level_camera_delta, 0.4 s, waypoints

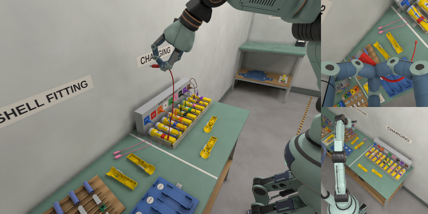R -6 182 542, -53 83 20, 77 56 -30, 0, tips 0 -6 131, 8 4 133, -8 4 133. Base. Camera 679, -2 53 85, 100 4 0

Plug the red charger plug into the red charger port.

R500499500500499499499t500504497i490495493m511495492 B500500500
